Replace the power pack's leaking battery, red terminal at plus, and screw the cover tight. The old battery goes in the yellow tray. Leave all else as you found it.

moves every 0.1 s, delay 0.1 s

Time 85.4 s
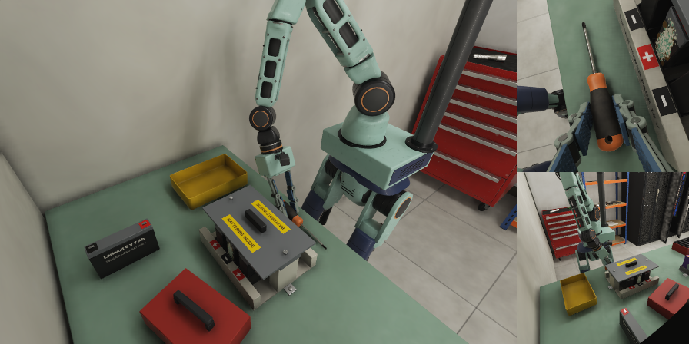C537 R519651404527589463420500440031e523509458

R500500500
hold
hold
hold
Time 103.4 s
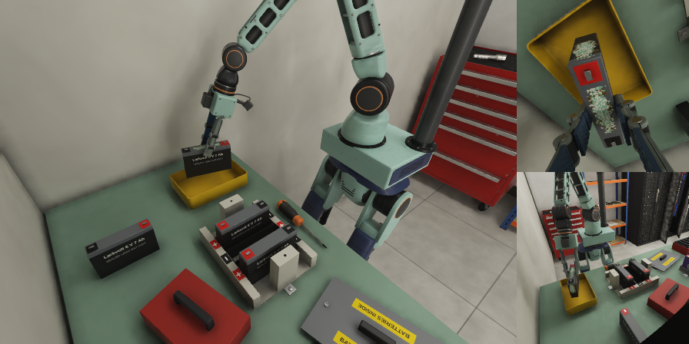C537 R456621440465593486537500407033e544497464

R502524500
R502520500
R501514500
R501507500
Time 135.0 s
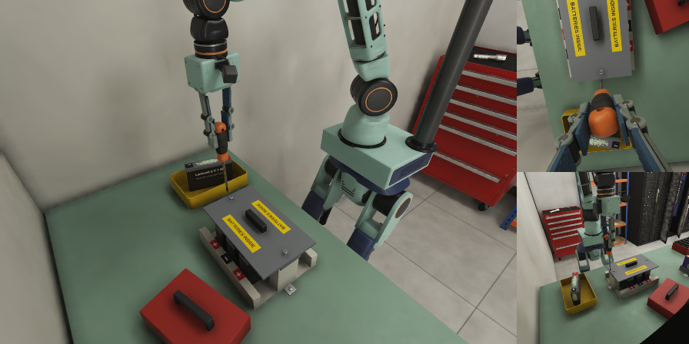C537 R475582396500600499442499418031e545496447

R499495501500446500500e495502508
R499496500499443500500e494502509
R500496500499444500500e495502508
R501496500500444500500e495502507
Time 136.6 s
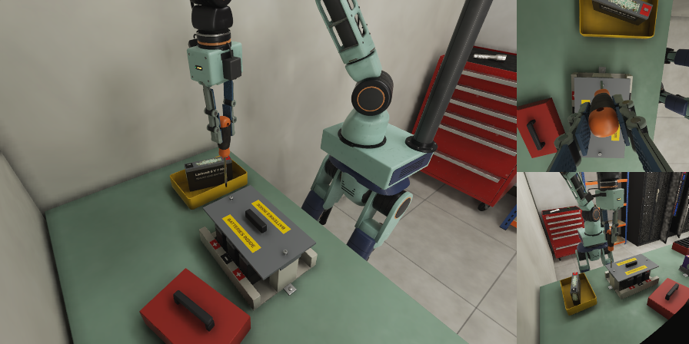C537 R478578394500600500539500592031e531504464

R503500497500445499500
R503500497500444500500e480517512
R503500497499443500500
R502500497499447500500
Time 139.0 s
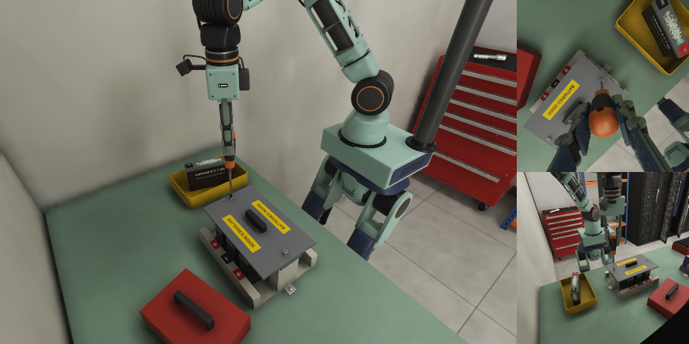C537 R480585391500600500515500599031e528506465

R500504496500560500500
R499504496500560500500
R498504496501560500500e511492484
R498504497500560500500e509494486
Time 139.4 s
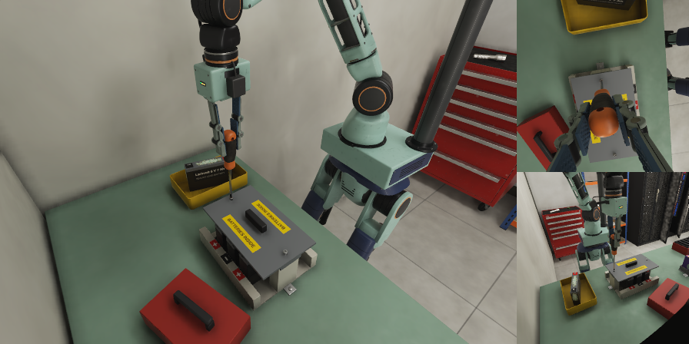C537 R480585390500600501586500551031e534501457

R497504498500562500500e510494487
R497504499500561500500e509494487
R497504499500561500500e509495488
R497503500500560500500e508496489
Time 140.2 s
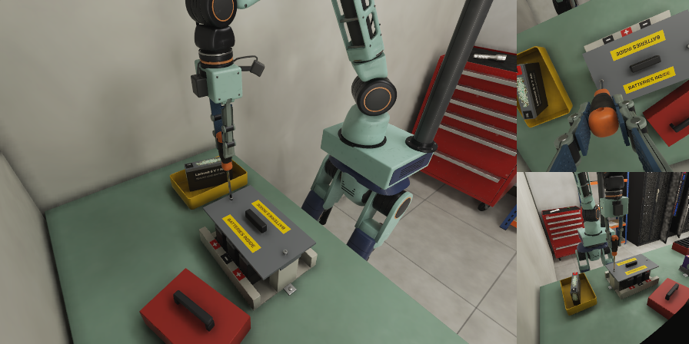C537 R478586390500600500531500405031e542497447

R499503503500561501500
R499503504500561501500
R499503503501561500500
R500503503501561500500
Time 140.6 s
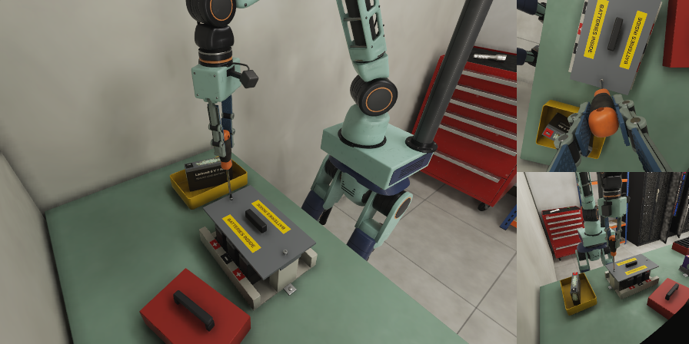C537 R478586391500600499444500417031e544496444

R502503503501561501500
R503503503501561501500
R503503502501560500500e504498497
R502503501501561500500
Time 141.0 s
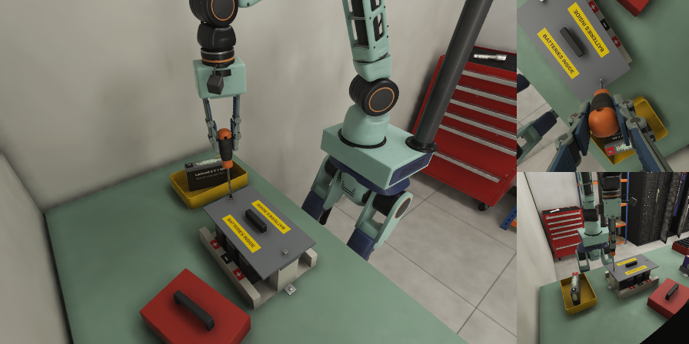C537 R479586392500600499400499491031e548495442

R503503501501561500500
R503503500501556500500
R502503500501537500500
hold
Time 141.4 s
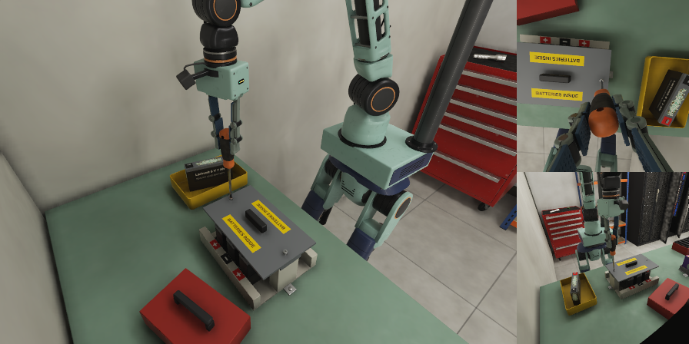C537 R480586392499600500421500562031e550495441

hold
hold
R500498501501498500500
R500494501501491500500
R499494501500471500500
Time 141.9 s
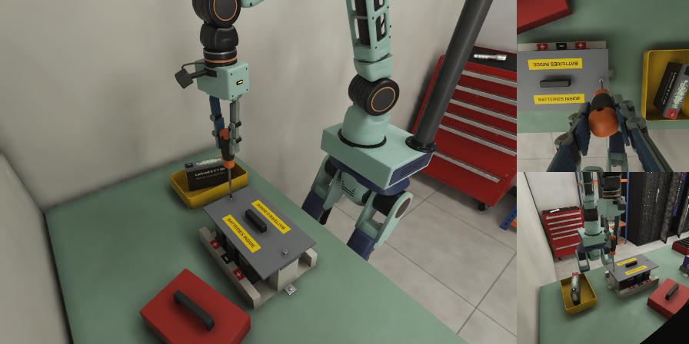C537 R479585392500600500421500561031e550494441

R497497499500452499500
R496499499500442499500
R497500499500440499500e492502507
R498500499499440500500
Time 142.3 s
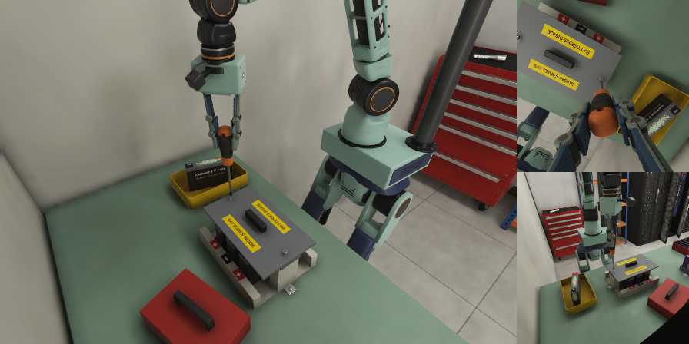C537 R478584392500600501400500494031e547495442

R498500498499441500500
R498500497499440499500
R499500496500440499500
R499500497499441500500
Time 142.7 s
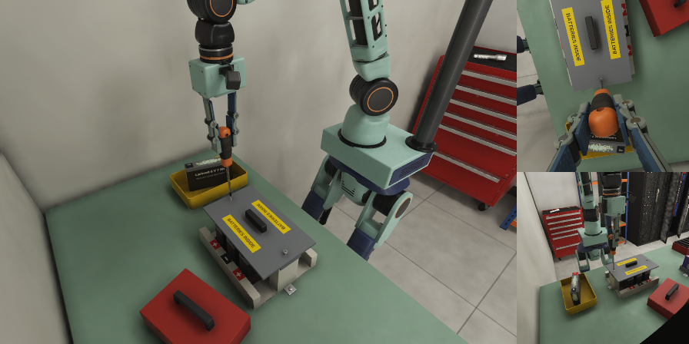C537 R478584391500600500442500419031e545496444

R501500497499439500500e493503508
R502500497500439500500
R501500498500440500500
R502499497500440499500
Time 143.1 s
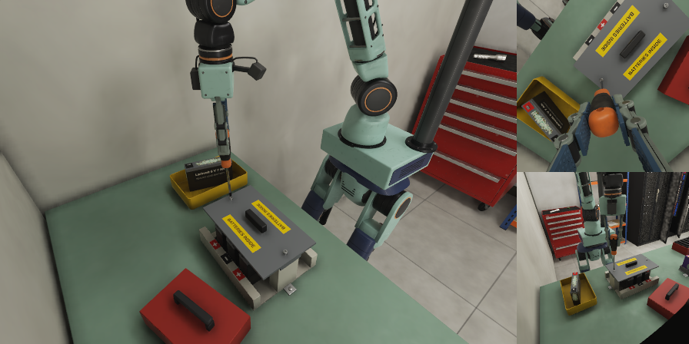C537 R478584390500600500528500404031e542497447

R503499498500440499500e492503509
R503500499499440499500
R503500500499440499500
R503500501499440500500
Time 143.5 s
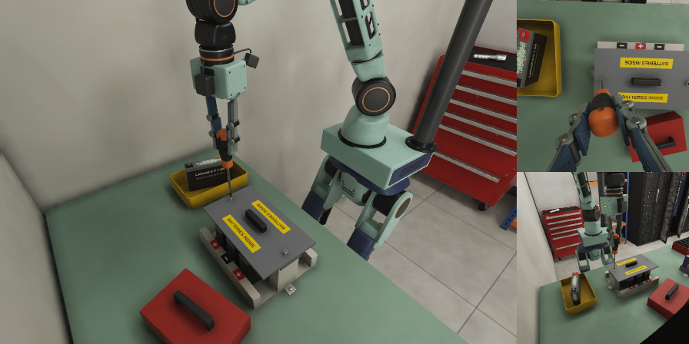C537 R479584389500600500592499461031e539498451

R503500501500439500500e492505514
R503500502500440500500
R502500502500440499500
R502500502499440499500
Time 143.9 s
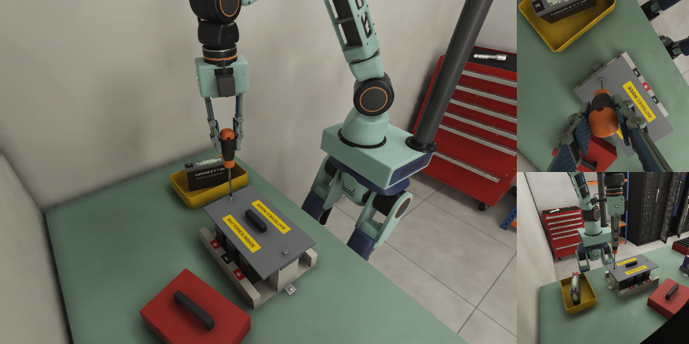C537 R480584390500600500588500548031e536501457

R501500503499439500500e485510519
R500500504499440500500
R499500503500440500500
R499500502500439499500
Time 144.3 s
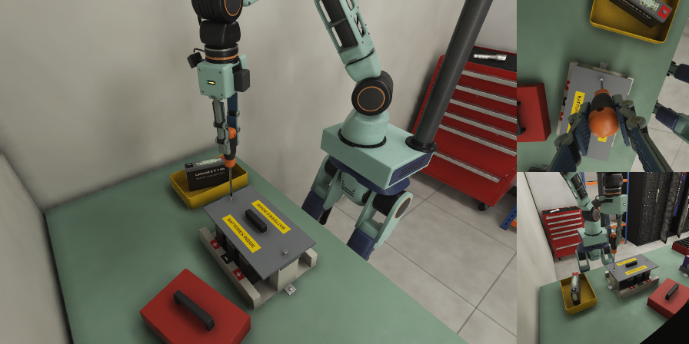C537 R480584391500600500517500599031e529505465

R499500502500440499500
R498500502499440499500e478522516
R498501502499444500500
R498503501500466500500
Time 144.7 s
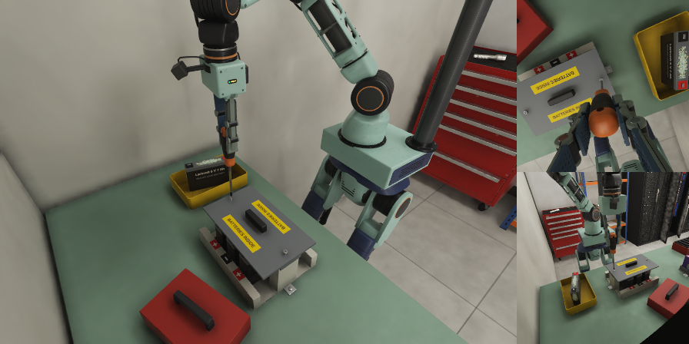C537 R480584392500600500433500574031e520514471

R500505500500488500500
R500505500
R500504500500500500500
hold
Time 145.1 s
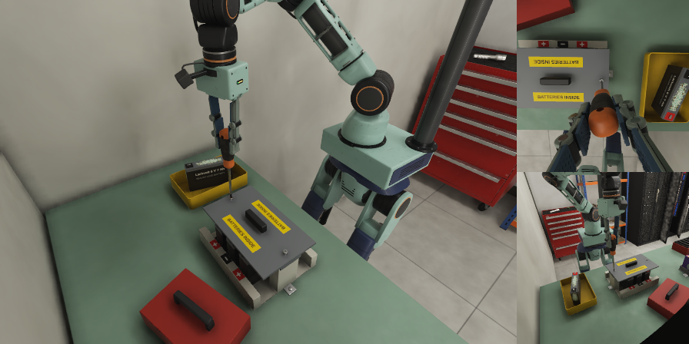C537 R479586393500600500420500560031e519516472

hold
R501502500500524500500
R503502499500547500500
R503502498501556500500e518482488
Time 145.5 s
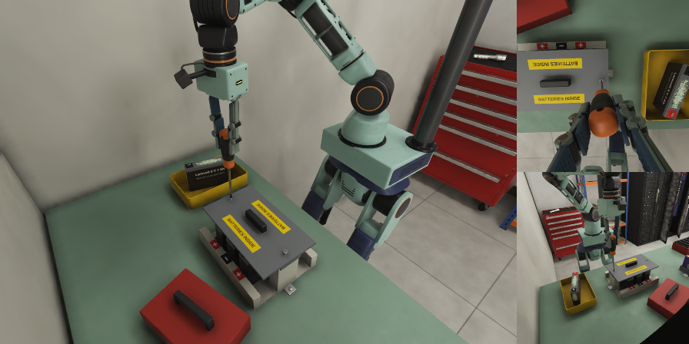C537 R480586393500600500436500577031e522512470

R503502497501556500500
R502502497501557500500
R501502497500558500500
R500502497500558500500
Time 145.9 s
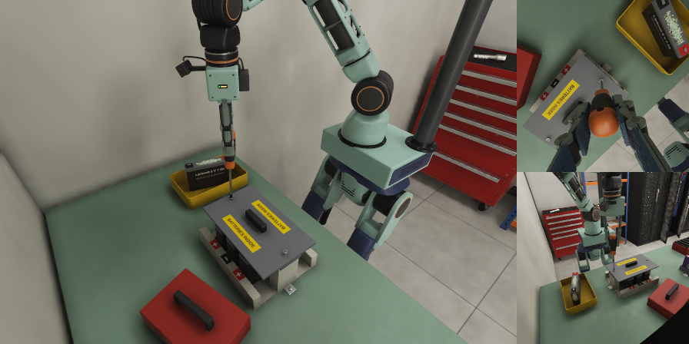C537 R481586391500600500513500599031e530504463

R500502497501557500500
R499502496501557500500e511492485
R499502497501557500500e509494486
R498502498500558500500
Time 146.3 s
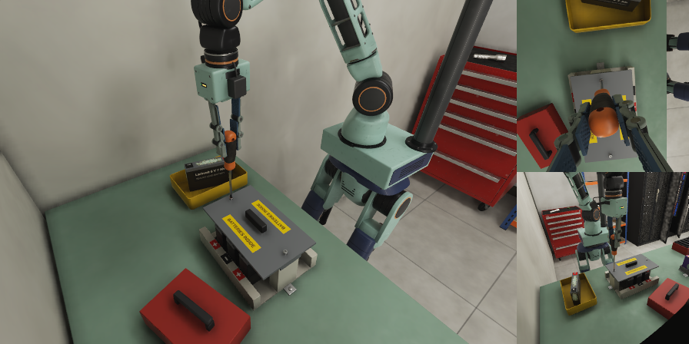C537 R480586390500600500583500555031e536500456

R498502498500557500500
R497502498500557500500
R497502499500557500500
R497502500500558500500e505497492
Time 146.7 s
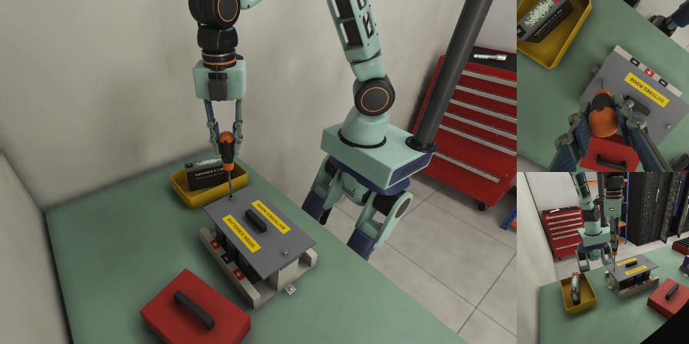C537 R479586390500600500597500475031e539498450

R497502500500558500500
R497502501501557500500
R498502501501557500500
R499502502501557501500
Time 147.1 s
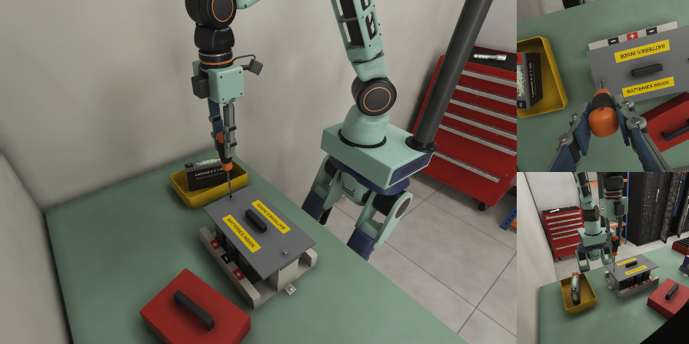C537 R478586390501600500545500411031e542497447

R499502503500557501500
R499502503500558500500e505498496
R499502503501557500500
R500502503501557500500
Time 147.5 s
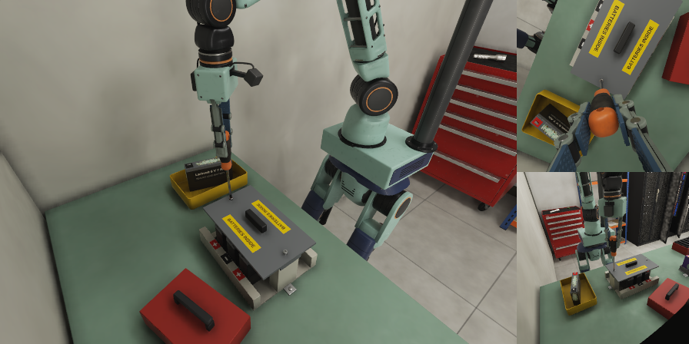C537 R478586391500600499463500407031e544496444

R501502503501557501500
R502502503501557501500
R502502502501558500500
R502502502501557500500e504499498
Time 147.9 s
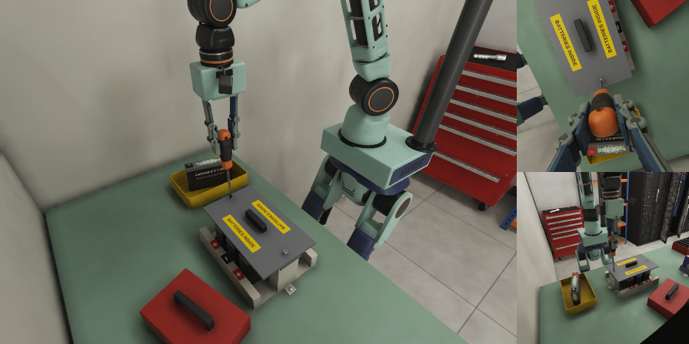C537 R478586392500600499406500465031e547495442

R503502501501558500500
R503502501501557500500
R503502500501553500500
R502502500501534500500
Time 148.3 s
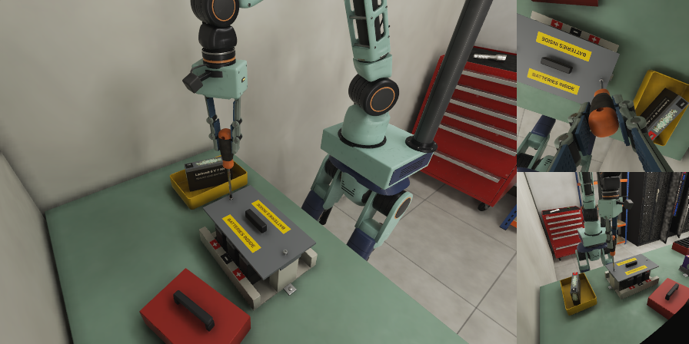C537 R479586393500600499411500546031e550495441

R501502500501513500500
hold
hold
R500498501500497500500
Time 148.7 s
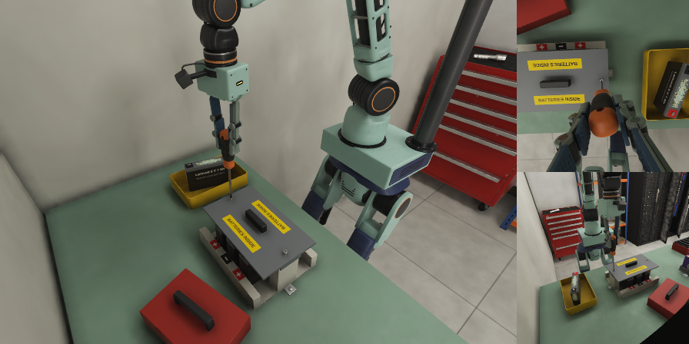C537 R480586392500600500423500564031e550495440

R500494501500491500500
R499494500500471500500
R497497500500451500500
R496500500500441499500
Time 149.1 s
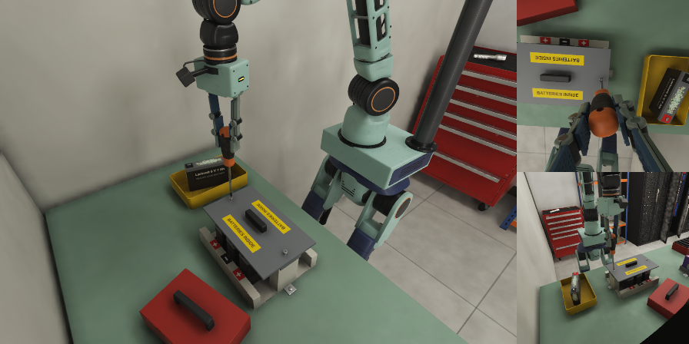C537 R479584393499600500407500538031e550495441

R497500499500440499500e491503506
R497500498500439500500
R498499498499440500500
R499499497499440499500
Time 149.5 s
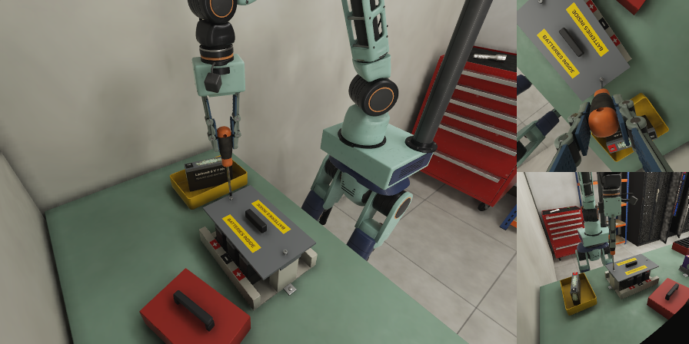C537 R478584392500600500412500452031e547496443

R499500497499439499500
R499500496499440500500
R500500497500440500500e493502507
R501500497500440500500
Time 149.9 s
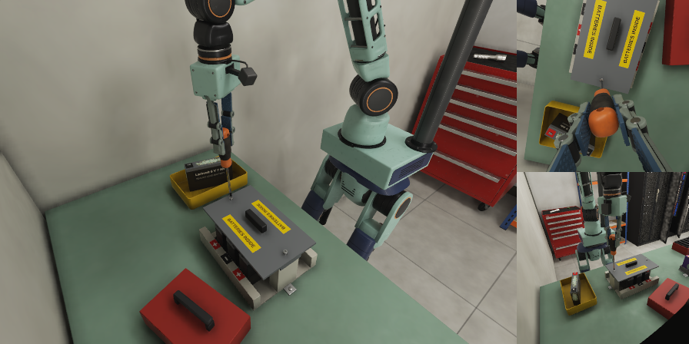C537 R478584391500600500483500401031e544496445

R501500497499441499500
R503500498499440499500
R503500499500440500500e494503510
R503500499500440500500
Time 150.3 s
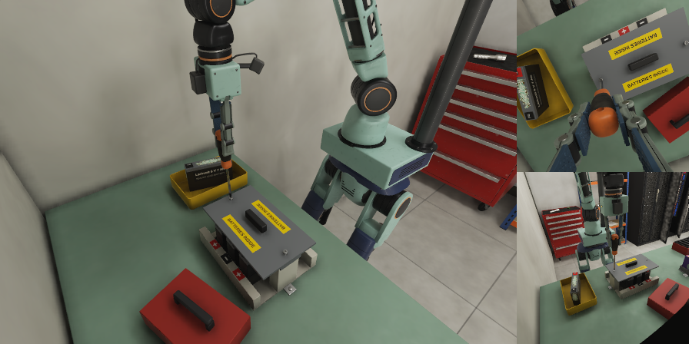C537 R478584390500600500566500425031e541497449

R503500500500440500500
R503500500499441499500
R504499501499440499500e492504513
R502500502499439500500e490505515
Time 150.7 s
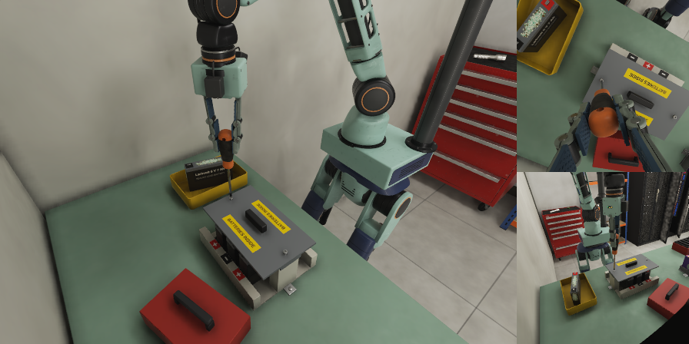C537 R480584389501600500600499505031e538499453

R502500502500439500500
R502500503500440500500
R501500503500440499500
R500500503499441499500e484512518
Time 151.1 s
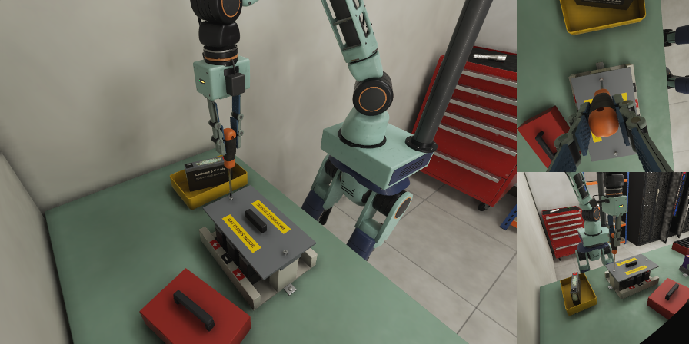C537 R481584391500600500558500582031e534502459

R499500503499440499500
R499500503499439500500
R499500502500439500500e479518518
R498500502500439500500
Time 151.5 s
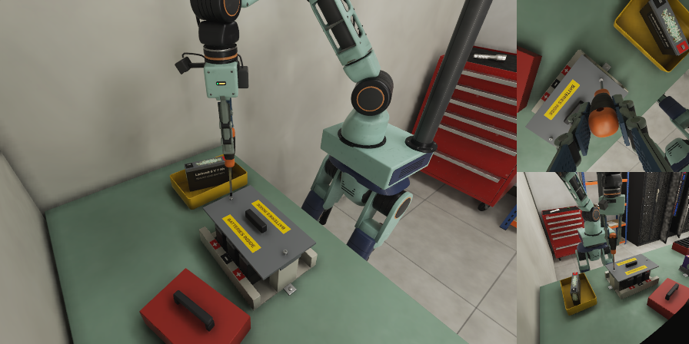C537 R480584392500600500472500596031e526508467

R497501502500445499500
R498503501499465499500
R500505500
R501505499500498500500
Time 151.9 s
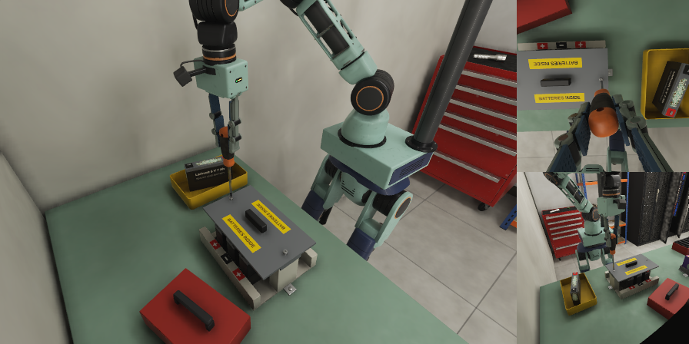C537 R479585393500600500420500560031e520514471

R500504500
hold
hold
R501502499500524500500
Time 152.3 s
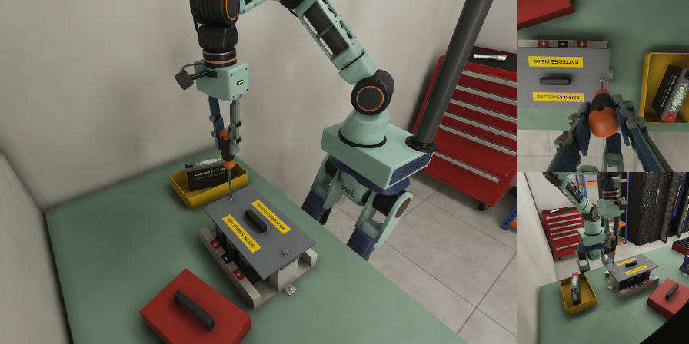C537 R479586393500600500419500559031e520514471

R503502499501547500500
R503502498501556500500
R503502497501557500500
R502502497501557500500e517486484
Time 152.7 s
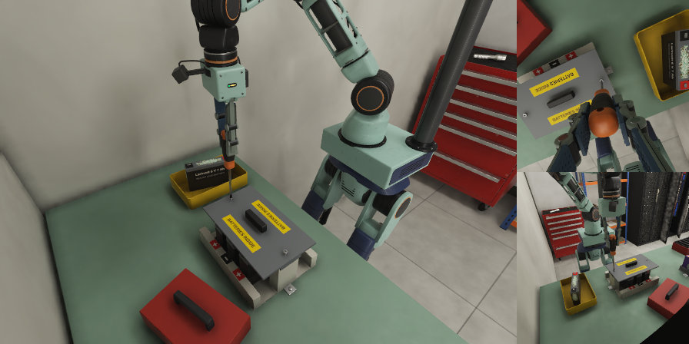C537 R480586392500600500472500596031e528506466

R501502497501558500500
R501502497501557500500
R500502497500557500500
R499502497500557500500
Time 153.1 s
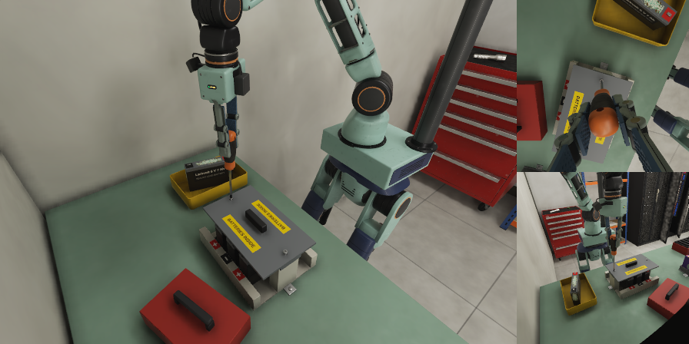C537 R481586391500600500553500585031e535501458

R499502497500558500500
R498502497501558500500e507495487
R498502498501558500500
R497502499500558500500
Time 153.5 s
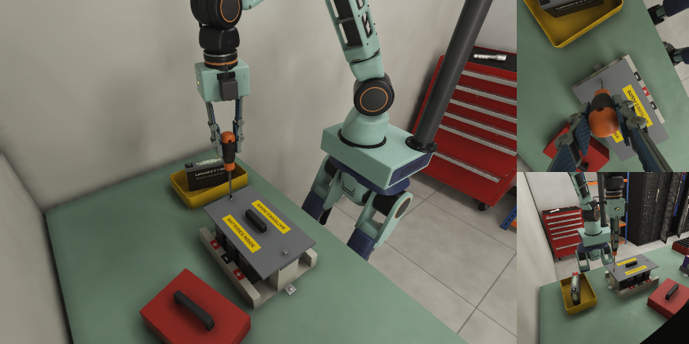C537 R480586390500600500599500516031e538499452

R497502500500557500500
R497502500500557500500
R497502500501557500500
R498502501501556500500e504499494
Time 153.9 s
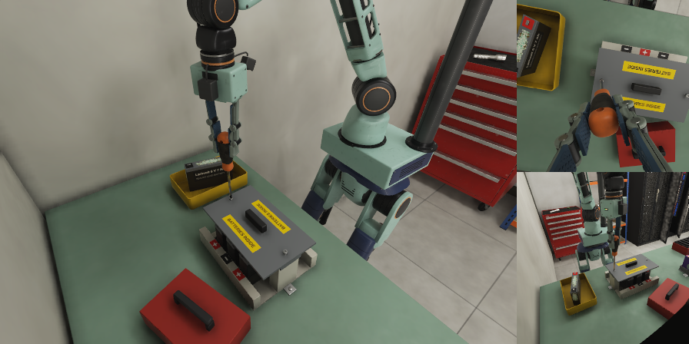C537 R479586390500600500578500437031e541497448

R498502502501557500500
R498502503500558500500
R499502502501558500500
R500502502501558501500
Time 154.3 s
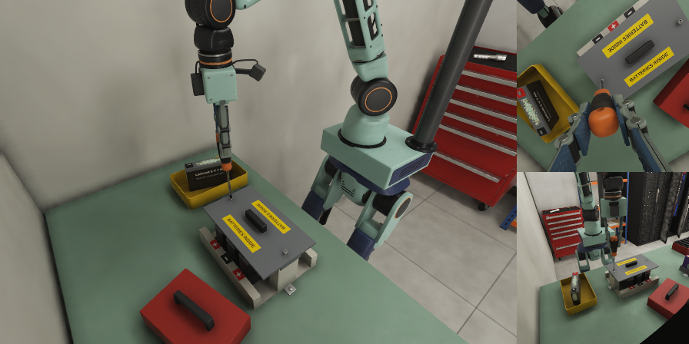C537 R478586391501600499504499400031e543497445

R500502503501556501500
R500502503500556500500e504498497
R500502503501558500500
R501502502501558500500
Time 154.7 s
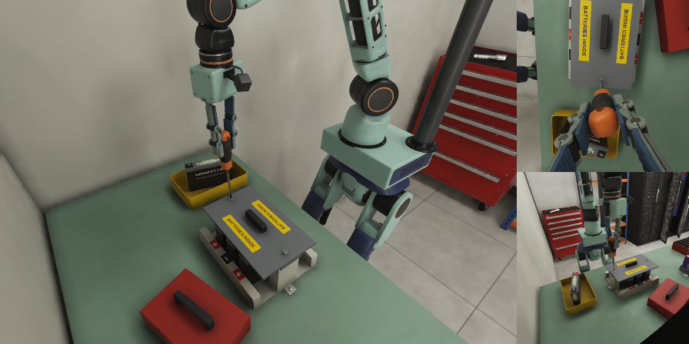C537 R478586392500600499429500430031e546496443

R503502502501557501500
R503502502501557501500
R503502501501557500500
R502502501501556500500
